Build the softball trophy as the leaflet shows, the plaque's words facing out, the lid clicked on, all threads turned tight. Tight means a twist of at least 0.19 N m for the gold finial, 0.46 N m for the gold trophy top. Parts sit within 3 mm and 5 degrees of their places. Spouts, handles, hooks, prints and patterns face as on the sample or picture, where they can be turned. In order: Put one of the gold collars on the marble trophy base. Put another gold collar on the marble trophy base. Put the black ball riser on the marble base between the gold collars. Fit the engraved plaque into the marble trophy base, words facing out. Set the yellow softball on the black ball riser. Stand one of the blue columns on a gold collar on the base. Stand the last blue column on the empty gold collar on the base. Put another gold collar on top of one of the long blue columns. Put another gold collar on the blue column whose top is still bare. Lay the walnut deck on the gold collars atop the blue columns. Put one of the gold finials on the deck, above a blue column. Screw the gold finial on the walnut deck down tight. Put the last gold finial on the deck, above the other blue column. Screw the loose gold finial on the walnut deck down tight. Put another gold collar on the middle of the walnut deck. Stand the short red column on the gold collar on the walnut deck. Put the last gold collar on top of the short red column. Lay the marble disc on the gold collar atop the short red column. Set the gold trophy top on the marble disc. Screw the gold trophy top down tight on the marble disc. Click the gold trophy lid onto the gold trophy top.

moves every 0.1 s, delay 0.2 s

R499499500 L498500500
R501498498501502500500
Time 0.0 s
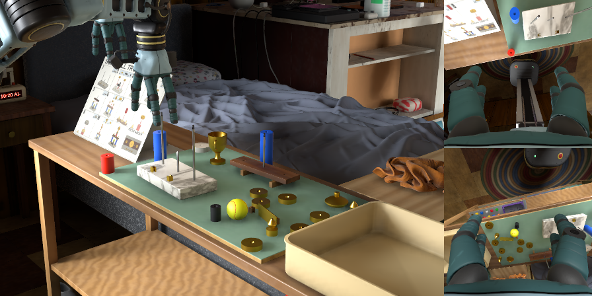C518 R461591583500600500454500589112t519434631i519566631m481566631r481434631e421529518 L424576673500600500546500411112t519566631i519434631m481434631r481566631e357534707

R509494492503509499500
R523488480509521497500 L499499500
R541481462515537495500e486516470 L499499500
R556478441523553496500e480527459
R566482422531567498500e476540453
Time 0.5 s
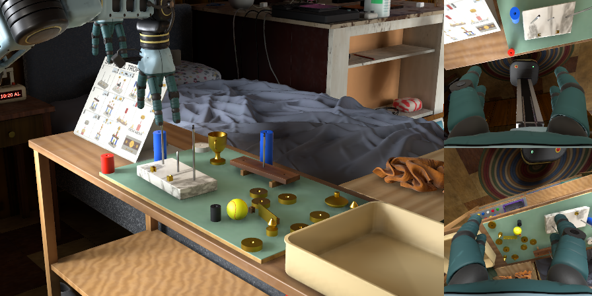C518 R465589580501600505465496594112t519434631i519566631m481566631r481434631e420530516 L424576673500600500546500411112t519566631i519434631m481434631r481566631e357534707

R569494408538577504500e477556453
R567514405543582511500e481572459
R561539416547581520500e489584471
R555563440548576527500e502591489
R549579475547567533500e514591508
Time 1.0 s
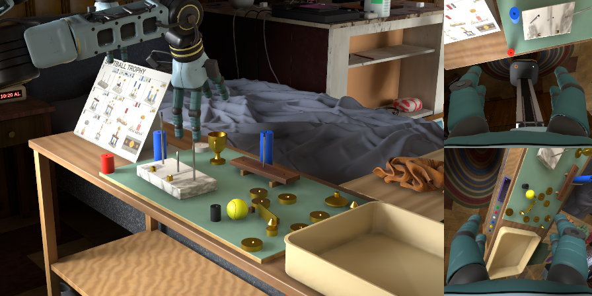C518 R490585551519590539550457575112t519434631i519566631m481566631r481434631e412546499 L424576673500600500546500411112t519566631i519434631m481434631r481566631e357534707

R543585511543555536500e523584525
R537580541537543537500e530570538
R530567561529532534500e532554545
R522551566522523528500e530538543
R515534559515515521500e524524537
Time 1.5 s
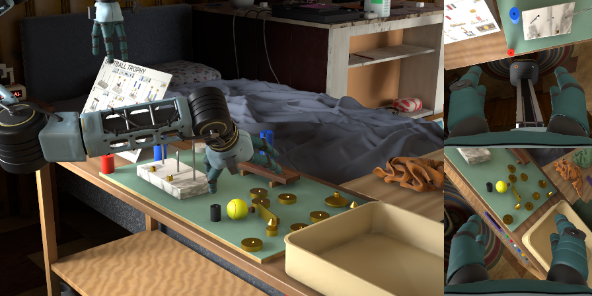C518 R509613546527568568596473489112t519434631i519566631m481566631r481434631e416579501 L424576673500600500546500411112t519566631i519434631m481434631r481566631e357534707

R508519541509509513500e516514526
R504509523
R501503510502503503500
hold
hold
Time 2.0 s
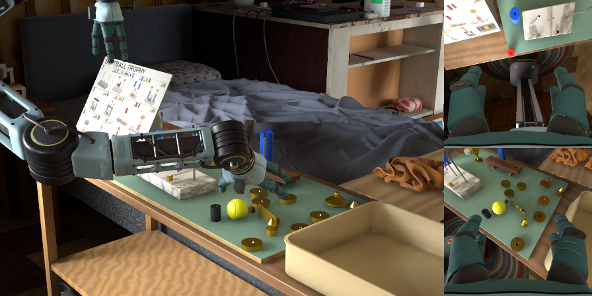C518 R514624563524562575595500470112t519434631i519566631m481566631r481434631e424589513 L424576673500600500546500411112t519566631i519434631m481434631r481566631e357534707

hold
R498499501
hold
R498500500t500508500i500492500m500492500r500508500
R498505500500504500500t500512500i500488500m500488500r500512500
R498513501500508500500t500511500i500489500m500489500r500511500
R498522501499514500500t500511499i500489499m500489499r500511499
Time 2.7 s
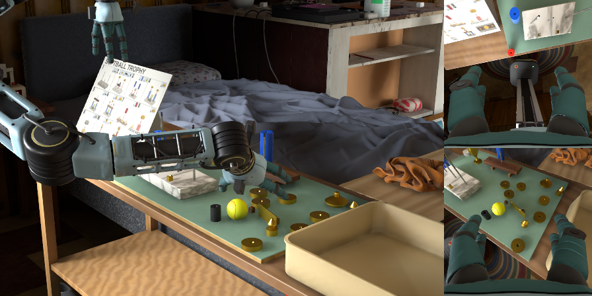C518 R514625564524562575595500469112t519436631i519564631m481564631r481436631e424590514 L424576673500600500546500411112t519566631i519434631m481434631r481566631e357534707

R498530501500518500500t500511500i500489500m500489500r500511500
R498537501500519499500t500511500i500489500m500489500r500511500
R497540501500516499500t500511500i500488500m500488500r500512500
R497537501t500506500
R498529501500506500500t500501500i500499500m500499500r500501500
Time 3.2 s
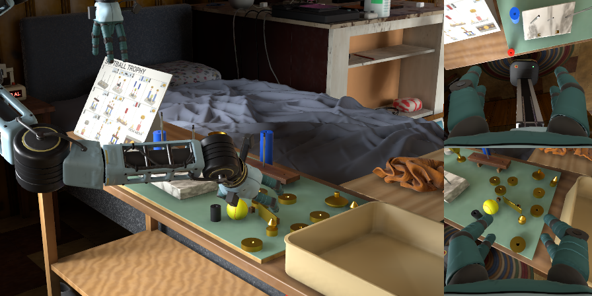C518 R514633564536562569589500454076t519455631i519547631m481547631r481453631e420592510 L424576673500600500546500411112t519566631i519434631m481434631r481566631e357534707

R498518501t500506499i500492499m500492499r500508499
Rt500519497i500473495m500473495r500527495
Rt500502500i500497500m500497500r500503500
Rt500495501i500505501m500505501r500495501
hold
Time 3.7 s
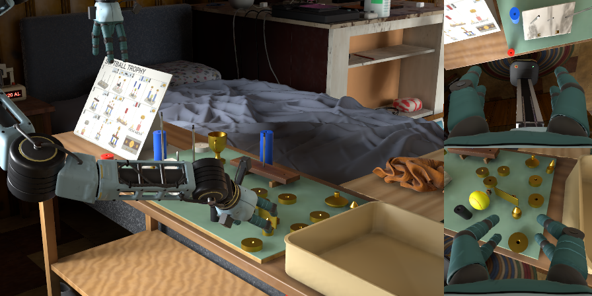C518 R514644564543562566584500446050t519467630i519533631m481533631r481467631e417596510 L424576673500600500546500411112t519566631i519434631m481434631r481566631e357534707

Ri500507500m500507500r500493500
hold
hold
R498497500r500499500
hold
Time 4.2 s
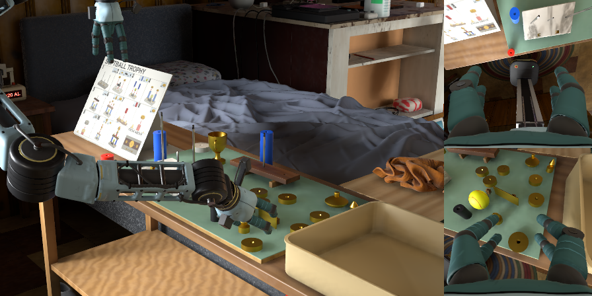C518 R514644564543562566584500445059t519462631i519537631m481537631r481463631e417596510 L424576673500600500546500411112t519566631i519434631m481434631r481566631e357534707

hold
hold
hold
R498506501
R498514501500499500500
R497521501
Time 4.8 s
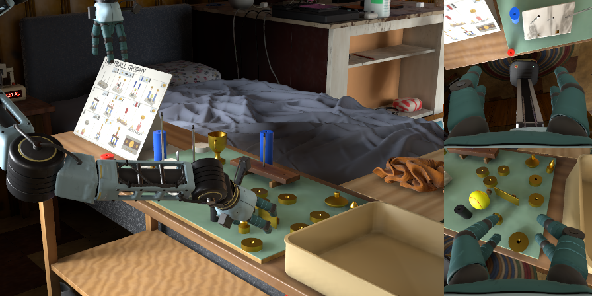C518 R514644564543562566584500445060t519462631i519538631m481538631r481462631e417595509 L424576673500600500546500411112t519566631i519434631m481434631r481566631e357534707

R498523501
R498521500
R498517500
R498511500
hold
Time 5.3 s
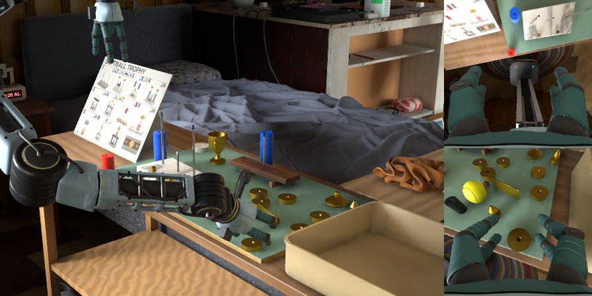C518 R514651564542562566584500446060t519462631i519538631m481538631r481462631e417599512 L424576673500600500546500411112t519566631i519434631m481434631r481566631e357534707

hold
hold
hold
Rt500506500i500494500m500494500r500506500
Rt500504500
Rt500515497i500477496m500477496r500523496
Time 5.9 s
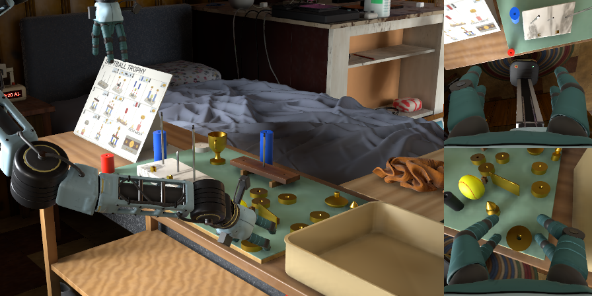C518 R514654564542562566584500446059t519462631i519538631m481538631r481462631e417600514 L424576673500600500546500411112t519566631i519434631m481434631r481566631e357534707

Rt500505500i500495500m500495500r500505500
Rt500504500i500497500m500497500r500500501
Rt500508499i500488497m500483496r500518496
R499497501t500520493i500471488m500467487r500534487
R499490501t500499501i500503501m500499501r500502500
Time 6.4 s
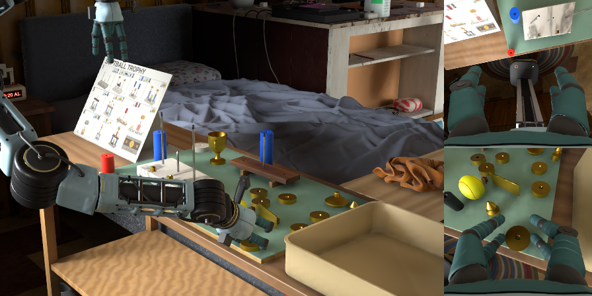C518 R514654564542562566584500446038t519472631i519526630m481529631r481470631e417600514 L424576673500600500546500411112t519566631i519434631m481434631r481566631e357534707

R498481502r500501500
R495474509500501499500t500488504m500500501e499486487
R490471519500503499500r500503500
R484469533500505500500
R479467545500506500500m500497499r500503499
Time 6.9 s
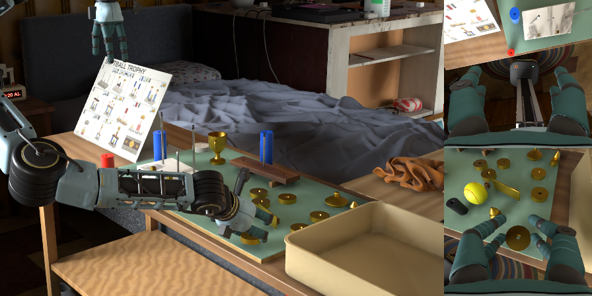C518 R513649565543562566584500446035t519474631i519525631m481530632r481471631e417598512 L424576673500600500546500411112t519566631i519434631m481434631r481566631e357534707

R475464554500507500500m500496499r500503499
R473463559501507500500r500504499
R472462561501507500500m500496499
R472463561501507500500m500495499
R473462561501508500500
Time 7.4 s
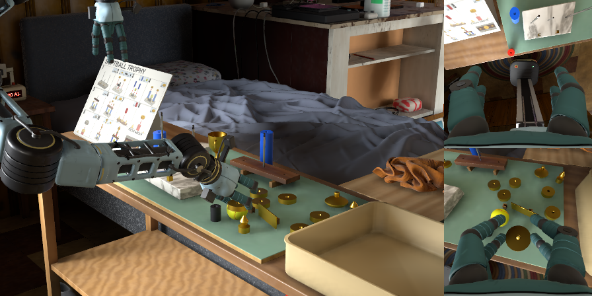C518 R506636583548563561579499439038t519473631i519527631m481529631r481471631e417590506 L424576673500600500546500411112t519566631i519434631m481434631r481566631e357534707

R474462560501508500500m500495499r500505499
R474462560501509500500
R474462560501509500500m500494499
R474462560501509499500r500506499
R474461560501508499500
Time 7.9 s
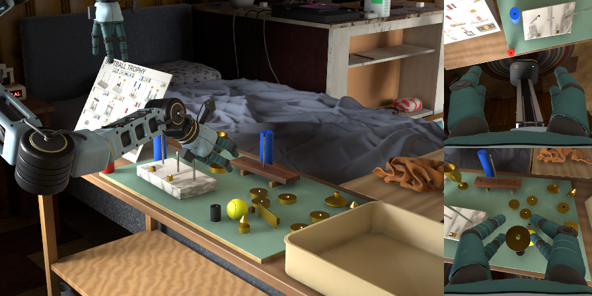C518 R496623606553563556573500431038t519473631i519527631m481529631r481471631e421593512 L424576673500600500546500411112t519566631i519434631m481434631r481566631e357534707

R473461560500508499500e522513557
R473462560500508500500m500493499r500507499e522508561
R474464558500508500500e520504563
R476468554500507500500e517500561
R479478544500506500500
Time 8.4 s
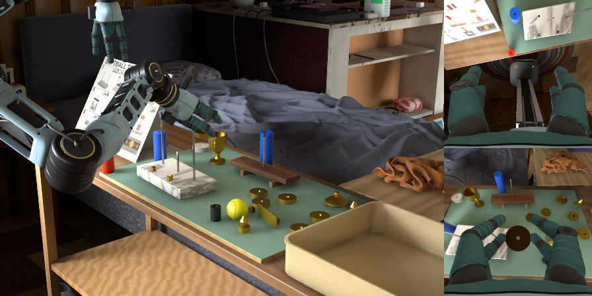C518 R487609628559563550565500424038t519473631i519527631m481529631r481471631e428600530 L424576673500600500546500411112t519566631i519434631m481434631r481566631e357534707

R484490534r500508499
R489504521501503500500m500492498
R494513511r500508498
R497514504
hold
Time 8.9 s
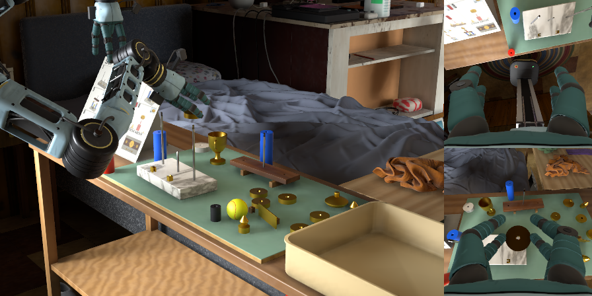C518 R481604643563563546559500419038t519473631i519527631m481528631r481471631e433600549 L424576673500600500546500411112t519566631i519434631m481434631r481566631e357534707

Rr500509498
hold
Rm500491498
Rm500491499
hold
Rr500510498
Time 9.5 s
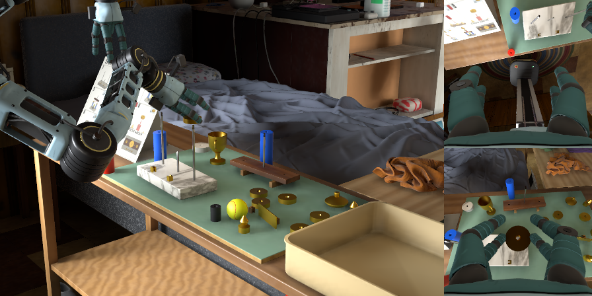C518 R480607644563562546559501419038t519473631i519527631m481528631r481472631e432602549 L424576673500600500546500411112t519566631i519434631m481434631r481566631e357534707

hold
R499500499
Rm500490498
Rr500510498
R499499499r500511498
hold
Rm500489497
hold
R499501499499500499500
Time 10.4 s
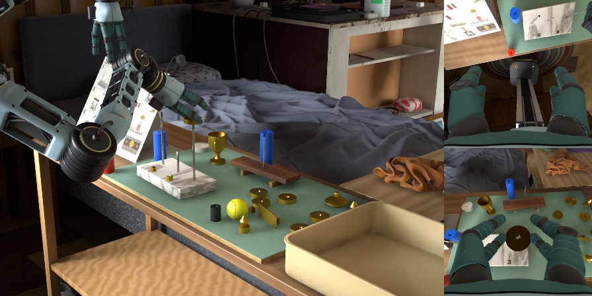C518 R480607643563562546559501419038t519473631i519527631m481528632r481472631e432602549 L424576673500600500546500411112t519566631i519434631m481434631r481566631e357534707

R499504499499500498500
R499508499
R499511499r500512497
R500517499
R499524499m500489497
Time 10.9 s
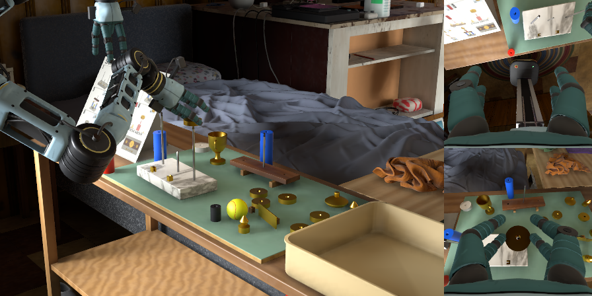C518 R480608643564562546559499419038t519473631i519527631m481528631r481472631e431603549 L424576673500600500546500411112t519566631i519434631m481434631r481566631e357534707

R499534499e493509494
R499541500
R499547499r500512497
R499550499m500488497
R499551499r500513497
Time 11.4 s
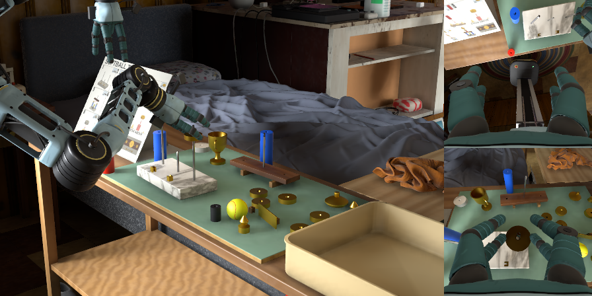C518 R481620643564562546559499419038t519473631i519527631m481528631r481472631e429606547 L424576673500600500546500411112t519566631i519434631m481434631r481566631e357534707

R498551499e488513498
R498547500m500487498e490511499
R498539500
R498530500
R499521499
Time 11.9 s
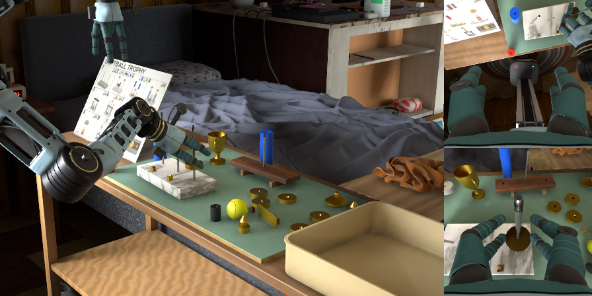C518 R481638643564562546559499419038t519473631i519527631m481528631r481472631e424611545 L424576673500600500546500411112t519566631i519434631m481434631r481566631e357534707

R499514499
hold
Rr500514497
Rm500486497
hold
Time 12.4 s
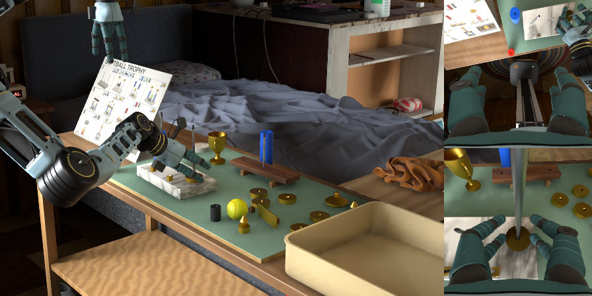C518 R481646643564562546559499419038t519473631i519527631m481528631r481472631e422614545 L424576673500600500546500411112t519566631i519434631m481434631r481566631e357534707

hold
Rt500490500i500510500m500496498r500503499
Rm500498498r500502499
Rm500500498r500500499
Rm500501499r500499499
Rm500502500r500498500
Rm500503500r500497500
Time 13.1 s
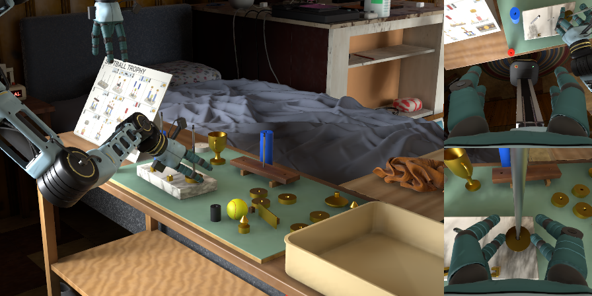C518 R481646643564562546559499419057t519463631i519536631m481530630r481470631e422614545 L424576673500600500546500411112t519566631i519434631m481434631r481566631e357534707

Rm500505501r500495500
Rm500506501r500494501
R499494500
R499484500
R495470496
R488457490m500501500e508489490
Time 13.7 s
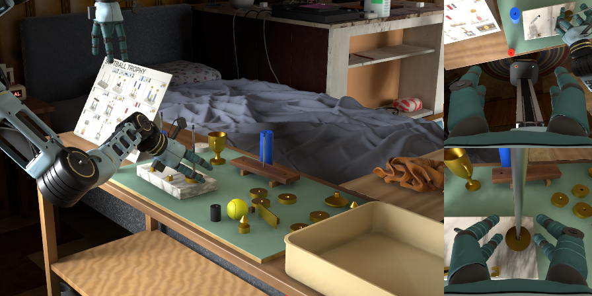C518 R481645643564562546559499419057t519463631i519537631m481536631r481464631e422614545 L424576673500600500546500411112t519566631i519434631m481434631r481566631e357534707

R479449483e508487483
R472447477
R470452476
R474462479
R481474484499500500500
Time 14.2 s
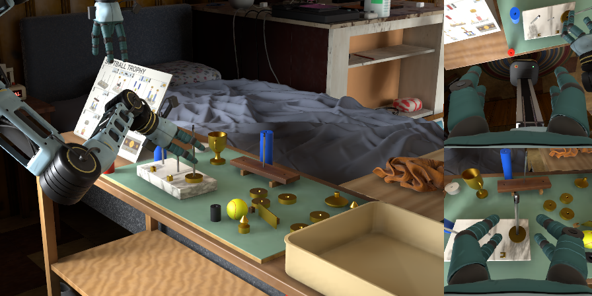C518 R475629638564562546559499419057t519463631i519537631m481537631r481464632e424610540 L424576673500600500546500411112t519566631i519434631m481434631r481566631e357534707

hold
hold
R497497498
hold
hold
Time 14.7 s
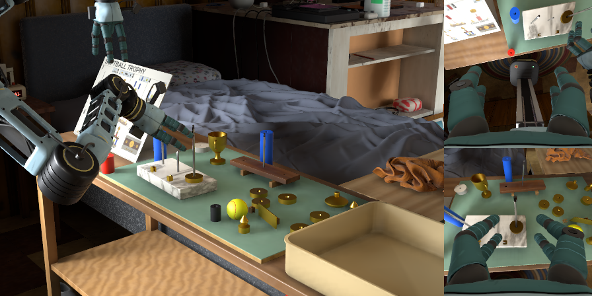C518 R469621634564562546559499419057t519463631i519537631m481537631r481464632e425608536 L424576673500600500546500411112t519566631i519434631m481434631r481566631e357534707

hold
R499498500 L499498500
R499492500e501491500 L499492500e501493500
R499483500e501482500 L499483500e501484500
R499473500e501473500 L499473499e501475499
R499466500e502469501 L498466499e501470499
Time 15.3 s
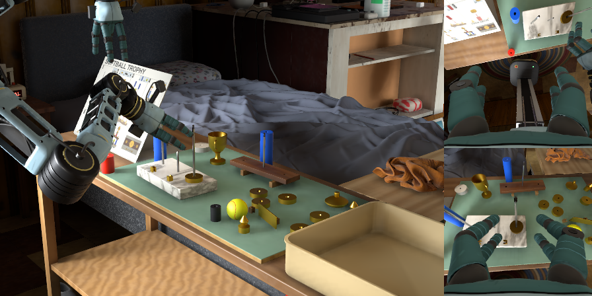C518 R469620634564562545559499419057t519463631i519537631m481537631r481464632e425608536 L424575673500600500546500411112t519566631i519434631m481434631r481566631e357534707

R499463500e502468502 L498463499e501468498
R499464500e502468501 L499464500e501468498
R499467500e501469501 L499468500e501470499
R499470499e500470500 L499470500e501471500
R499472499e499471500 L498472500e501471500
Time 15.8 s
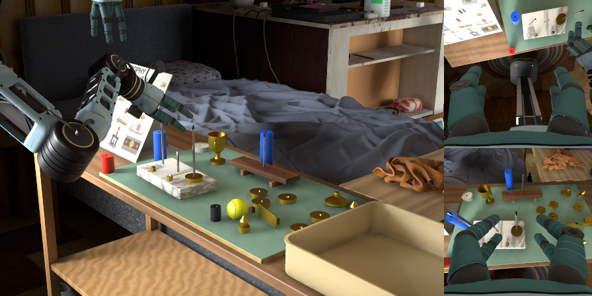C518 R469607634564562546559499419057t519463631i519537631m481537631r481464632e425597536 L424563673500600500546500411112t519566631i519434631m481434631r481566631e357523707

R499476499e498472499 L498476500e501473501
R499483500e498479499 L498484500e501480501
hold
hold
hold
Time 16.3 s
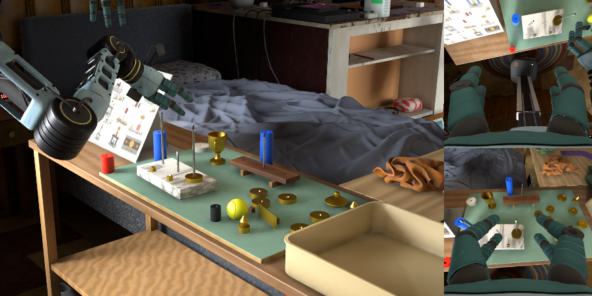C518 R469598633564562545559499419057t519463631i519537631m481537631r481464632e425586535 L424554673500600500546500411112t519566631i519434631m481434631r481566631e357512707

hold
L499498499
hold
hold
B505496506
B515489517
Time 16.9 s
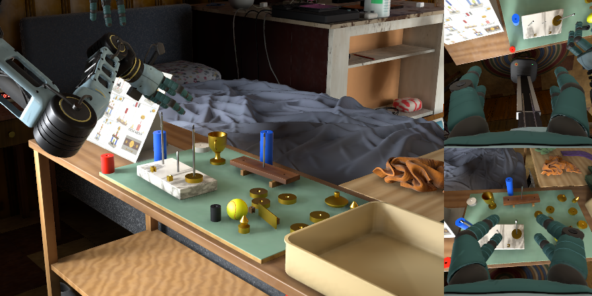C518 R469598634564562545559499419057t519463631i519537631m481537631r481464632e425585535 L424553673500600500546500411112t519566631i519434631m481434631r481566631e357511707

B527480532
B538472544
B546467553
B550465557
B550465557
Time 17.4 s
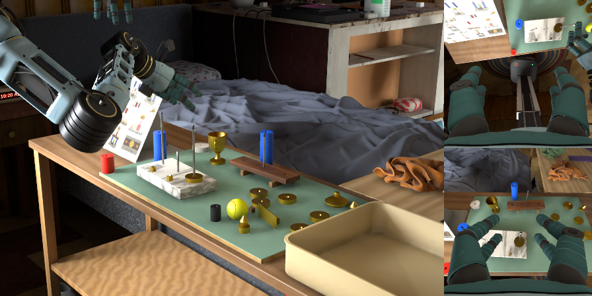C518 R477597643560562550565498424057t519463631i519537631m481537631r481464632e441585541 L429553678500600500552500415112t519566631i519434631m481434631r481566631e360511707

B546468552
B538473543
B527481531
B514489517
hold
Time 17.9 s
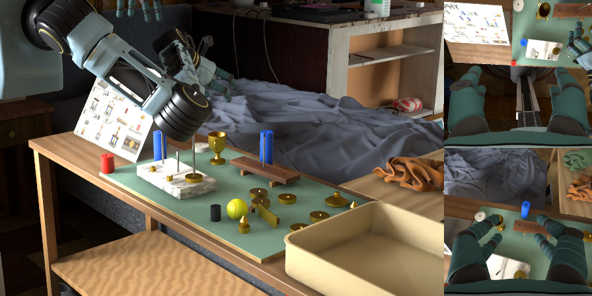C518 R497598667549562561578499438057t519463631i519537631m481537631r481464632e479585560 L443553693500600500568500426112t519566631i519434631m481434631r481566631e368511708

hold
hold
hold
hold
hold
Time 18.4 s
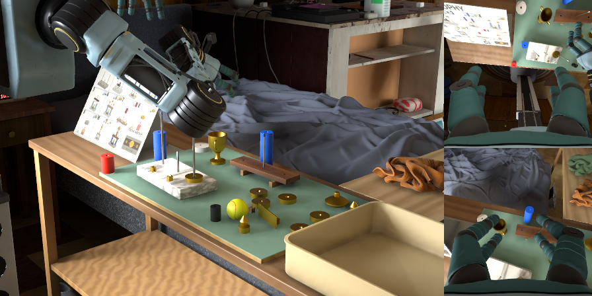C518 R497597670548562562580499440057t519463631i519537631m481537631r481464632e484585564 L443552694500600500570500428112t519566631i519434631m481434631r481566631e369511708

hold
hold
hold
hold
hold
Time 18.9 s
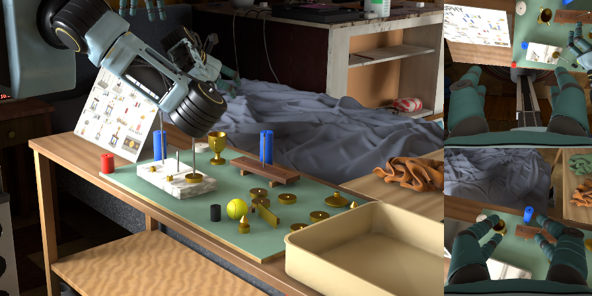C518 R498598670548562562580499440057t519463631i519537631m481537631r481464632e484585564 L444553695500600500570500428112t519566631i519434631m481434631r481566631e369511708

R501500499t500499500i500501500m500501500r500499500
R504503493r500498500
R510508485501500499500
R519515473501499499500i500501500m500501500
R528521463502499499500
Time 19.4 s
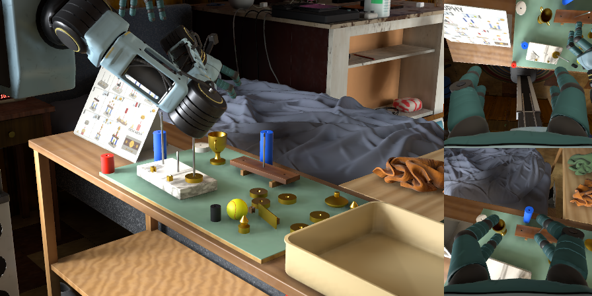C518 R498598670548562562580499440058t519463631i519537631m481537631r481463632e484584563 L444553695500600500570500428112t519566631i519434631m481434631r481566631e369511708

R534526454502499499500e500479442
R538529450503499498500e499472440
R539530448503498498500
R540531447
R540531447502498498500
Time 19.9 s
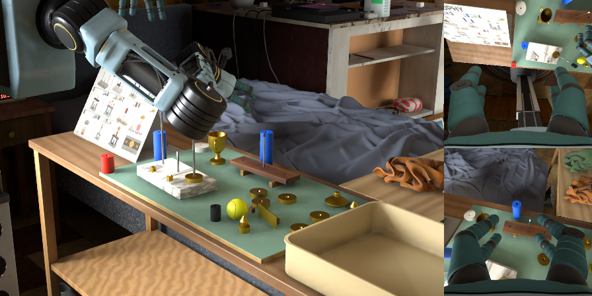C518 R509606657548560564581499441059t519462631i519538631m481538631r481462632e484579546 L444553695500600500570500428112t519566631i519434631m481434631r481566631e369511708

R540530447502499498500
R540530447503498498500
R540531447
R540531447503498498500
R539531447
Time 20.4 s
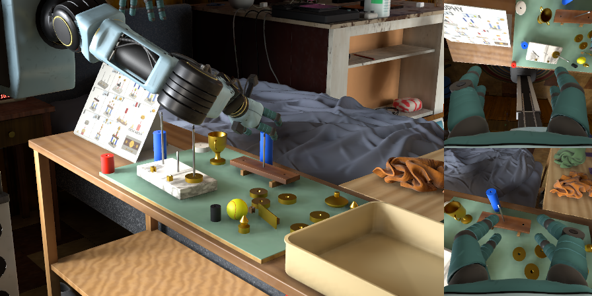C518 R524618638548556567582499443059t519462631i519538631m481538631r481462632e482567528 L444553695500600500570500428112t519566631i519434631m481434631r481566631e369511708

R539531446502498498500
R539531446502499498500
R539531446502499498500
R538530448502499498500
R534527453502499498500
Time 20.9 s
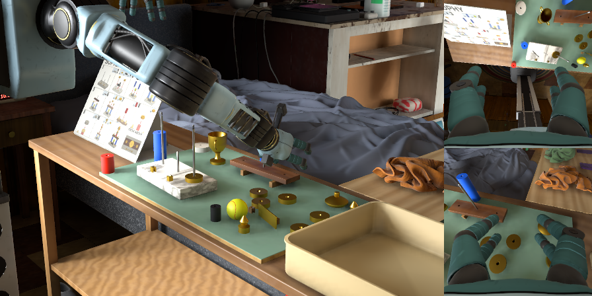C518 R540630618547553571583500445059t519462631i519538631m481538631r481462632e480562522 L444553695500600500570500428112t519566631i519434631m481434631r481566631e369511708

R529523460502499499500
R520520472
R512518483
hold
R501507497
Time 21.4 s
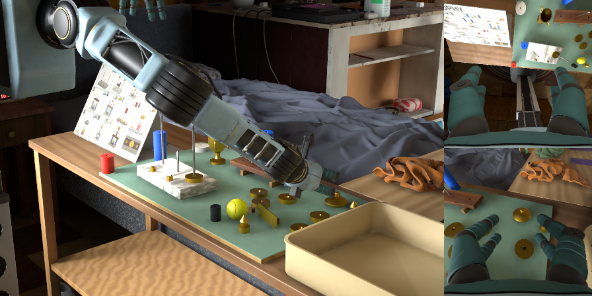C518 R553640601546550573584500446059t519462631i519538631m481538631r481462632e478567523 L444553695500600500570500428112t519566631i519434631m481434631r481566631e369511708

hold
hold
hold
hold
hold
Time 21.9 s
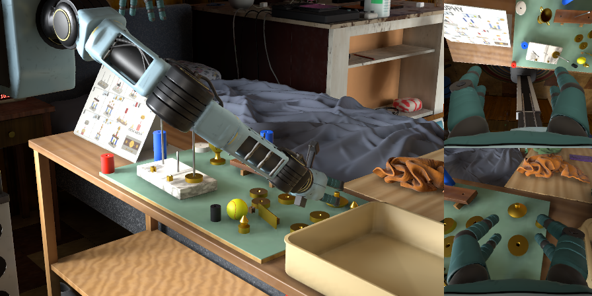C518 R555644599546550573584500446059t519462631i519538631m481538631r481462632e478570525 L444553695500600500570500428112t519566631i519434631m481434631r481566631e369511708

R498498500
R498498501
hold
hold
R498498500
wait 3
R497506499500500499500
R497514499
R497521499
R497523500
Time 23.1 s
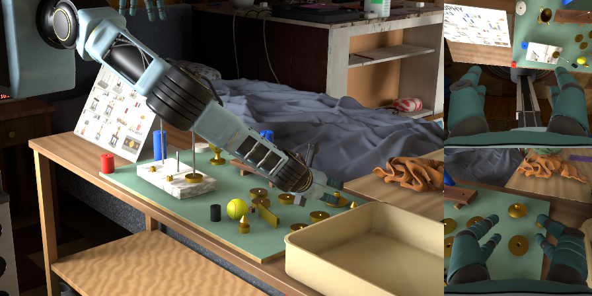C518 R555644599547550573584500446059t519462631i519538631m481538631r481462632e478570525 L444553695500600500570500428112t519566631i519434631m481434631r481566631e369511708

R498521500
R498517500
R498511500
hold
R498501500
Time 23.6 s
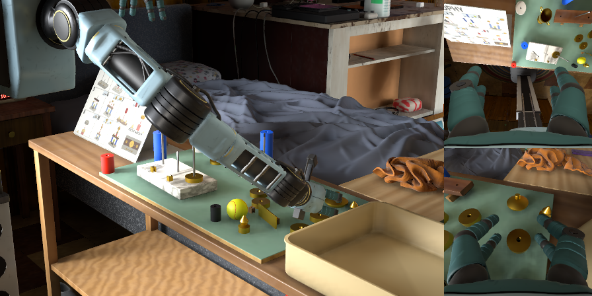C518 R554652599547550573584500446059t519462631i519538631m481538631r481462632e477576529 L444553695500600500570500428112t519566631i519434631m481434631r481566631e369511708

hold
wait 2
Rt500506500i500494500m500494500r500505500
Rt500503500i500495500m500495500
Rt500515497i500477496m500477496r500522496
Rt500505500i500495500m500495500r500505500
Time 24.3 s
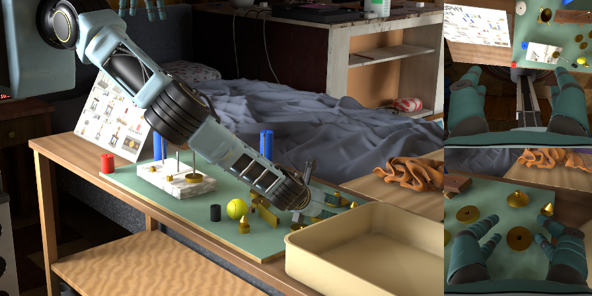C518 R554653599547550573584500446058t519463631i519537631m481537631r481462632e477577529 L444553695500600500570500428112t519566631i519434631m481434631r481566631e369511708

Rt500504500i500497500m500497500r500504500
Rt500508498i500488497m500483496r500518495
R499498500t500501500i500502501m500498500r500503500
R499489500i500503501r500502500
R499478500r500502500
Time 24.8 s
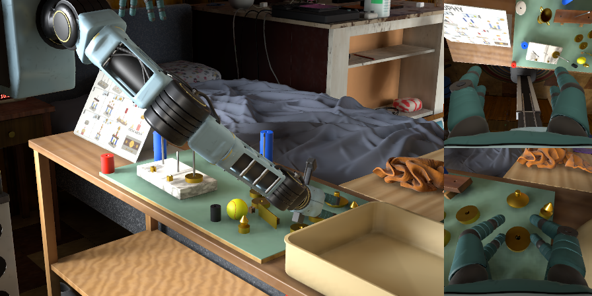C518 R554653599547550573584500446035t519474630i519525630m481528631r481471631e477577529 L444553695500600500570500428112t519566631i519434631m481434631r481566631e369511708

R497460500t500498501
R494446502m500497500r500504499
R488436507501501500500
R479433515
R467438525m500496500r500504500
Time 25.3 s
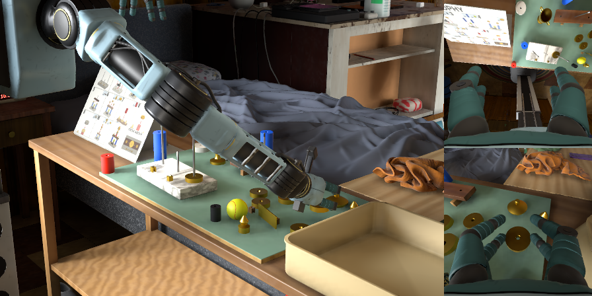C518 R554644599547550573584500446038t519473631i519527631m481529631r481471631e478570524 L444553695500600500570500428112t519566631i519434631m481434631r481566631e369511708

R457445534500500500500
R448457540m500495500r500504500
R444466543m500495499r500505499
R441474544500501499500
R440479545m500494499
